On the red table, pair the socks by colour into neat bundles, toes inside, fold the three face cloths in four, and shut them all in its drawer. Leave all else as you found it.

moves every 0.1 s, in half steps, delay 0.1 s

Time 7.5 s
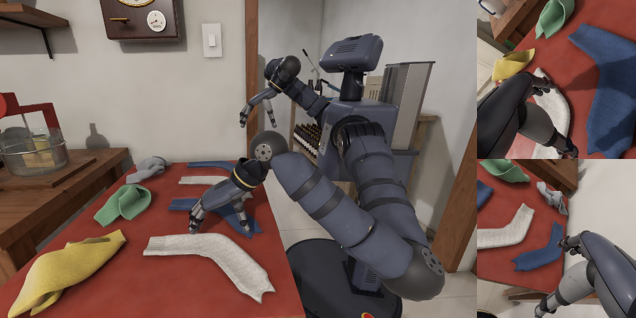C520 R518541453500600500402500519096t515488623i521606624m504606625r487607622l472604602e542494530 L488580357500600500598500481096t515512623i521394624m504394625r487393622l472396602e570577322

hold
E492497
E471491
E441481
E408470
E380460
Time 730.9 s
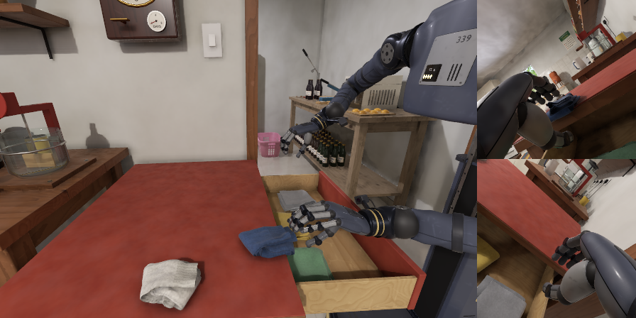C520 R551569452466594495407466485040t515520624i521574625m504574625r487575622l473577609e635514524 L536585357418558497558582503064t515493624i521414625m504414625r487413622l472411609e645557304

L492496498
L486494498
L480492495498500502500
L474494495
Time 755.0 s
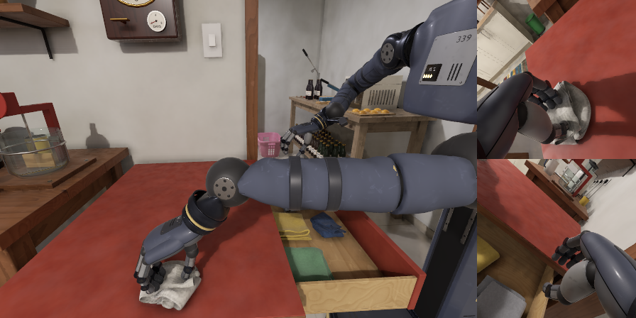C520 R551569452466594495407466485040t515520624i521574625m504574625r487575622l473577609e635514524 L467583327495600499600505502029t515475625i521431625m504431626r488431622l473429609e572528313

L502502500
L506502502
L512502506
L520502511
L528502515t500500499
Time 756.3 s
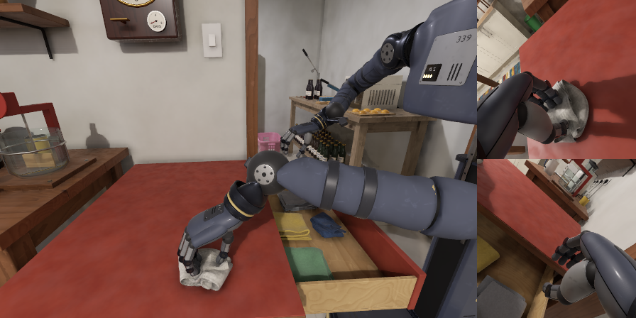C520 R551569452466594495407466485040t515520624i521574625m504574625r487575622l473577609e635514524 L485583337495600500600505503024t515471624i521433625m504432625r487435622l473433609e586539306

L535502521t501493499m500503500r500503500l500502500
L535504521t500498500r500503500l500503500
L535504521t500502501i500501500r500503500
L535504521500500498500r500503500l500503500
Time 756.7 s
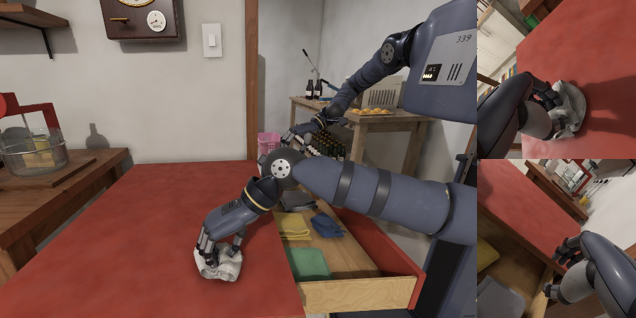C520 R551569452466594495407466485040t515520624i521574625m504574625r487575622l473577609e635514524 L492584341496600500600504503016t516466623i521436625m504434625r487438622l473436609e590542305

L535504519t500502500
L535502521t500502500m500501500
L537504521t500502500
L537504521t500502501i500500501
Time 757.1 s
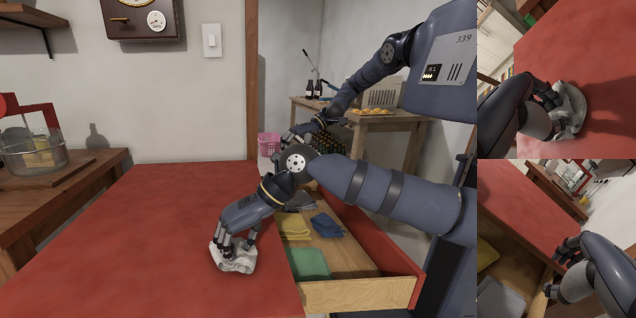C520 R551569452466594495407466485040t515520624i521574625m504574625r487575622l473577609e635514524 L500583346496600500600504503018t515468623i521437625m504435625r487439622l473438609e595545304

L535506521500500498500t500502501
L535504521i500499500
L537506523i500500499m500501500r500502500l500501500
L537506521
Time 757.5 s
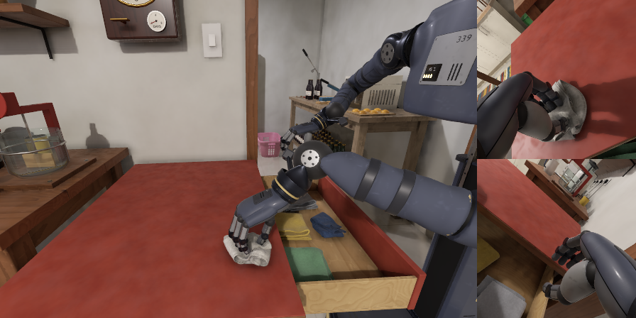C520 R551569452466594495407466485040t515520624i521574625m504574625r487575622l473577609e635514524 L508584350496600500600504503019t515469624i521436625m504435625r487439622l473438609e599548304

L537504521502500496500
L535504519
L529504519i500500501
L524504515
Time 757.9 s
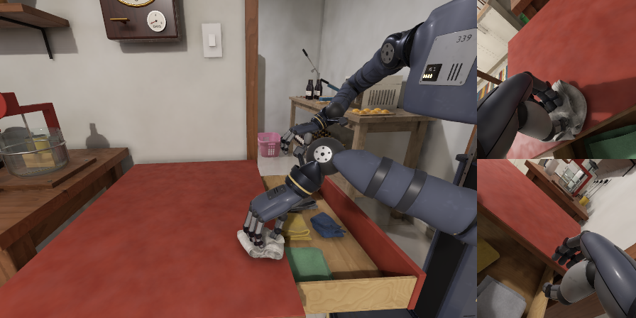C520 R551569452466594495407466485040t515520624i521574625m504574625r487575622l473577609e635514524 L515584354497600501600503503019t515469624i521436625m504435625r487440622l473439609e603550304

L516504511
L510504506
hold
hold
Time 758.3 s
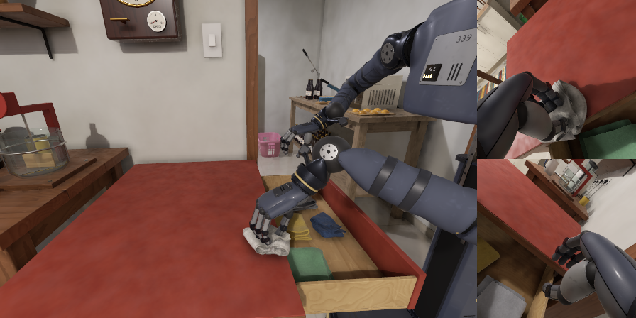C520 R551569452466594495407466485040t515520624i521574625m504574625r487575622l473577609e635514524 L517584355498600501600502503019t515469624i521436625m504435625r487440622l473439609e604550304

hold
L500496500
L500486500498502500500
L500474500t500502500i500499500m500499500r500498500l500498500
L502466500500502504500t499503500i500497500m500497500r500494500l500493500
